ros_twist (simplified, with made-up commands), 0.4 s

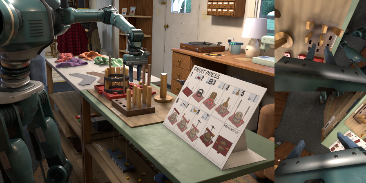R 382 -250 520, 0 0 -100, 0 100 0, 110. L 445 266 170, -1 1 -100, -77 -64 0, 30. Base. Camera 797 -1127 519, -23 93 -28, 97 24 1

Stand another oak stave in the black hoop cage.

right_twist: {linear: {x: 0.000, y: 0.000, z: 0.000}, angular: {x: 0.00, y: 0.00, z: 0.00}}
right_gripper: {position: 0.110}
left_twist: {linear: {x: 0.001, y: -0.014, z: -0.074}, angular: {x: 0.00, y: 0.00, z: 0.00}}
left_gripper: {position: 0.030}
cmd_vel: {linear: {x: 0.000, y: 0.000}, angular: {z: 0.000}}
